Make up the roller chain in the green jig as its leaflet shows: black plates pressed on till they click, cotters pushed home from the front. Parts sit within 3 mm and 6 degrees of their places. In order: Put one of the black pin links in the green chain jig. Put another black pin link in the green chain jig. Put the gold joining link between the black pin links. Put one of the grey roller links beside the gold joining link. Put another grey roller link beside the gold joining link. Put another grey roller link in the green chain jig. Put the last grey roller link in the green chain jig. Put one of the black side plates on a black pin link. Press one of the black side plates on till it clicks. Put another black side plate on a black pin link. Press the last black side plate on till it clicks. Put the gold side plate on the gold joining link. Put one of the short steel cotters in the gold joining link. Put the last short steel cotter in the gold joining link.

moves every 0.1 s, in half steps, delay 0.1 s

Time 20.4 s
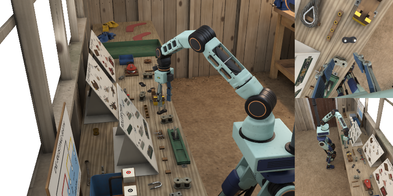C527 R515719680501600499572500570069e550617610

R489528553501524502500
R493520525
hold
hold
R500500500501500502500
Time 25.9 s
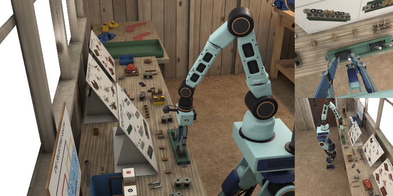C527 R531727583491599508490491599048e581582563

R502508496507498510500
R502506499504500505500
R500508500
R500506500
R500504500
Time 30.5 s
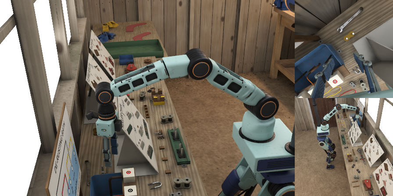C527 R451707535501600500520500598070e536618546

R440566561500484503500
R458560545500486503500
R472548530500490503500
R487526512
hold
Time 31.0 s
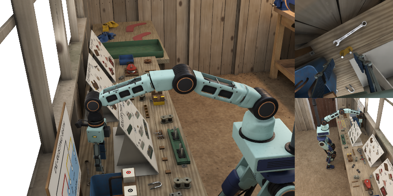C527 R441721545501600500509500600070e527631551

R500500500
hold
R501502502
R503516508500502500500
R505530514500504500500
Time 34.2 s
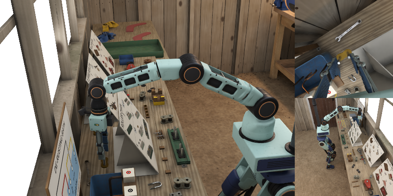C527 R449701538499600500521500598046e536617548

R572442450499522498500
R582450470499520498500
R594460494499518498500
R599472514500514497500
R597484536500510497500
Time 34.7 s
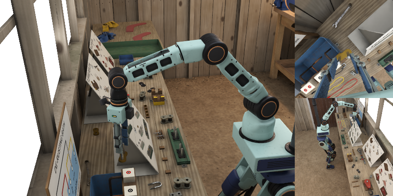C527 R472689533499600500538500593046e557596546

R594496551500508497500
R585506567
R576514578502498499500
R572522589502494499500
R570526593502490499500
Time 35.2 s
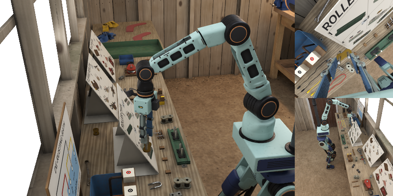C527 R494691551499600500539500592046e575585555

R565530596502488499500
R563532597502488499500
R562534599502488499500
R562536599500486500500
R559536598500486500500
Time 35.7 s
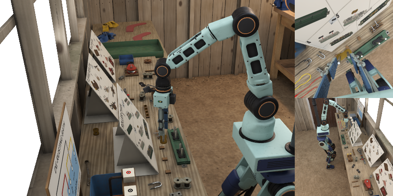C527 R512700577499600500528501596046e584581563

R559534598502488499500
R562534599502488499500
R557534592502490499500
R540546565502494499500
R519560533502496499500
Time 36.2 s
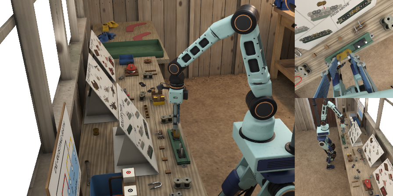C527 R527711601499600499519501598046e584581569

R504560509
R501548502
R500526500
R500508500
hold
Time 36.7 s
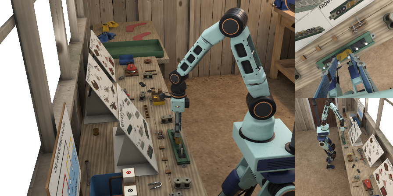C527 R528721603500600500518500598046e576584571

hold
R501504502495500504500
R502508503490502507500
R505512506485502511500
R506514505484502512500
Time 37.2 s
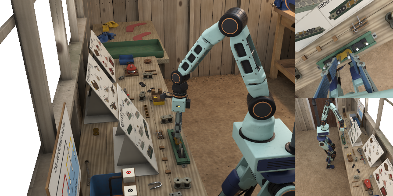C527 R528723603495600494519507598046e576585574

R505512506487502512500
R504508505491500509500
R501506502495500504500
R500508500
R500506500
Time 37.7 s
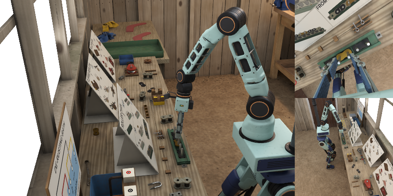C527 R529726604489598486519516597046e575586580

R501504502
R502502503
R504502505
R503502500506500495500
R499504496513500491500
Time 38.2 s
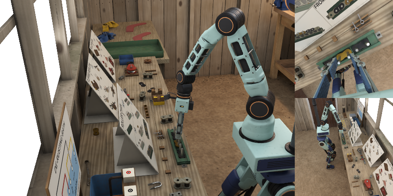C527 R530727605489598486519516597046e575586580

R494504495515500489500
R494504495510498490500
R494506495509498491500
R494506495510498493500
R495506496506498495500
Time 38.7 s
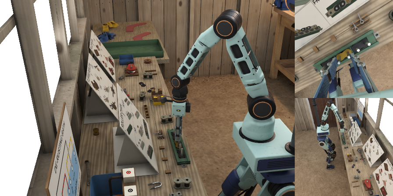C527 R528728603499600499519501598046e570587572

hold
hold
R500504500500500500511
hold
hold
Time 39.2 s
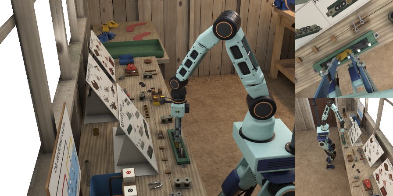C527 R528728603500600500518500598052e570587572

hold
hold
hold
R500476500
R501454494
R500452463500498500500
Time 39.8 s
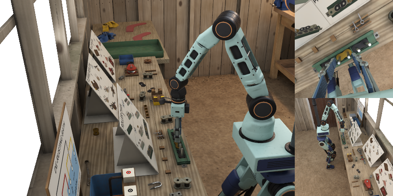C527 R528725603500600500518500598058e574585570

R500464426500494500500
R499480400500492500500
R499494390500492500500
R498500385499490498500
R498500385499490498500
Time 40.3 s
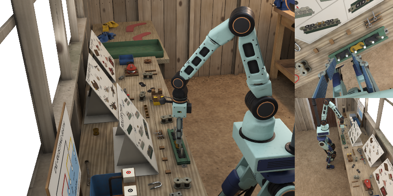C527 R527719580500600501512499599058e583581562

R498500385500492500500
R498500385498492501500
R498500388497490500500
R499502390497492500500
R498508395497492500500
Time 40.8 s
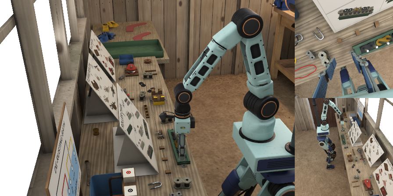C527 R527719549500600501504499600058e583582554

R499516407497492500500e481512460
R497528435
R500534466
R499524488
hold
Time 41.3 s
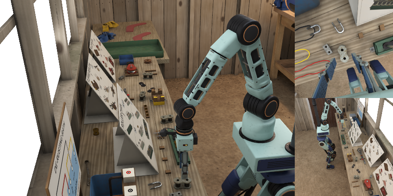C527 R526725531500600500500500600058e578585546

hold
hold
R497518502
R494536505
R495544504
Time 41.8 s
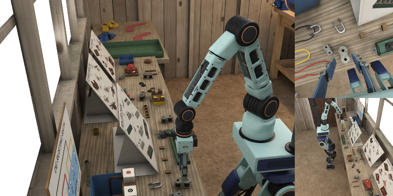C527 R526728531500600500500500600058e574587545

R498538501
R500528500
R500518500
hold
R500502500
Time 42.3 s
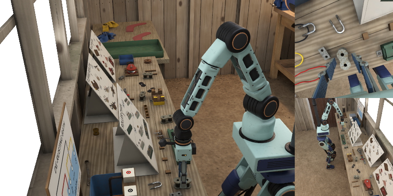C527 R525736531500600500500500600058e569590543

hold
R500500500500500500462
hold
hold
hold
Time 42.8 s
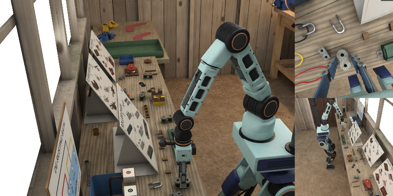C527 R525736531500600500500500600035e569590543

hold
hold
hold
hold
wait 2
R500472500
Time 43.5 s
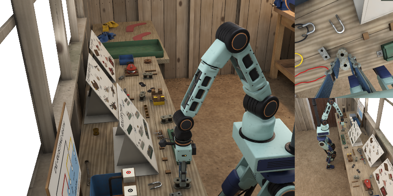C527 R525736531500600500500500600029e569590543

R500440503500502500500
R501410512500508500500
R501398529500520500500
R502424568500546500500
R505460605502572499500
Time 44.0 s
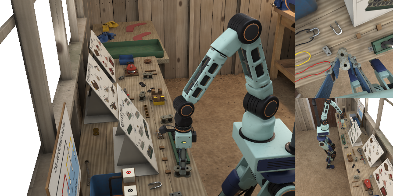C527 R525716536500600499511501599029e585581553

R506486621502584499500
R507496626502586499500
R506500627500588500500
R504502628502588499500
R504502625502586499500
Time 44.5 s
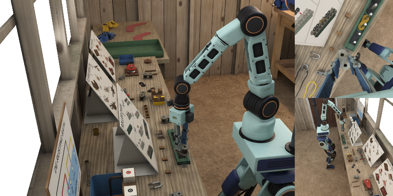C527 R527713569500600499578501562029e588580560

R504504615503580500500
R504514591503562500500
R503522559502540499500
R501516529502520499500
hold
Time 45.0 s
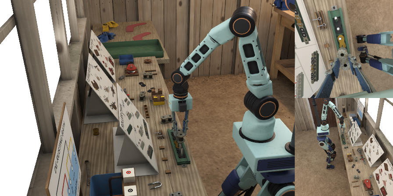C527 R529717593500600499599500510029e580582563

hold
R500500500
hold
hold
R500504500
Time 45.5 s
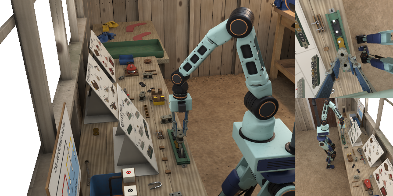C527 R529717593500600500600500510029e580582563

R498512501
R498514501
R498512501
R500510500
R500510500
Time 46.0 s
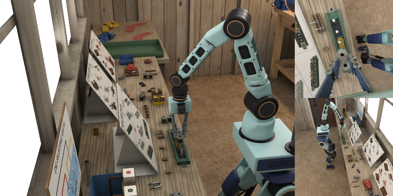C527 R529721593500600500600500510029e577584563

R500508500
R500508500
hold
hold
hold
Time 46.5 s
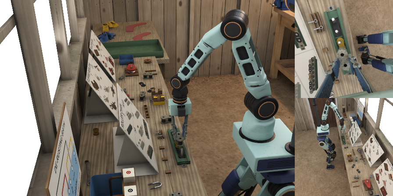C527 R529723593500600500600500510029e575584563

R500518500
R500536500
R500538500
R501530502
R501520502
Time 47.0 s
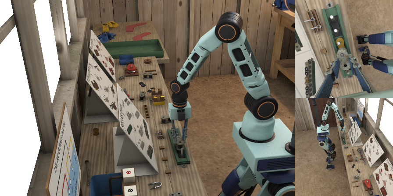C527 R529730593500600500600500510029e568587563

R501514502
hold
hold
R500504500500500500513
hold
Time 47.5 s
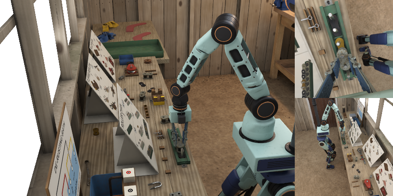C527 R529732593500600500600500510029e567588564

hold
hold
hold
hold
R500474500
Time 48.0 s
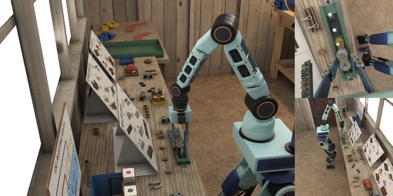C527 R529732593500600500600500510042e566588564

R499450506500502500500
R498438524500512500500
R492442547500528500504
R486462579500546500500
R482486602499560498503
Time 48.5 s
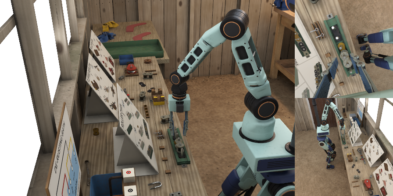C527 R528719601499600500600501495046e575584564

R480500616499566498500
R480502616500568500503
R482500615502568499500
R480500616502568499500
R480502616500568500500
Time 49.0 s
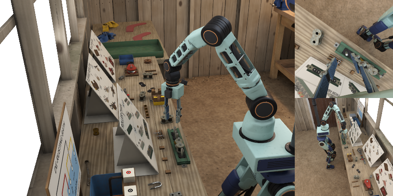C527 R522719635501600499574499433051e557595574

R482502615501566502504
R483508606503562500500
R484516593503556500500
R489528563501538502500
R494534536501520502500
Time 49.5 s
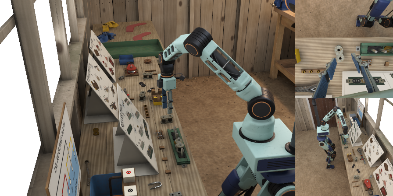C527 R518722660501600499530499405055e544610588

R497524512
hold
R502500499501500502500
hold
R500504500
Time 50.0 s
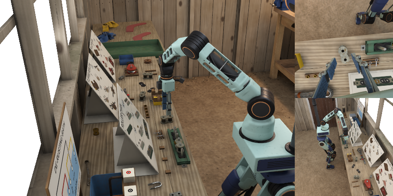C527 R518725662500600500527500404055e543612590

R500518497e489512498
R503536498e486518501
R502542499e487518507
R502538499500502500500e491516509
R500528500
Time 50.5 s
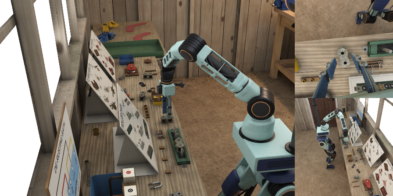C527 R518733662500600500527500404055e540616591

R500518500
hold
hold
hold
R500500500500500500465
hold
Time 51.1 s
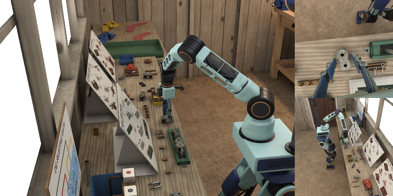C527 R518736662500600500526500403055e540617592

hold
hold
hold
hold
hold
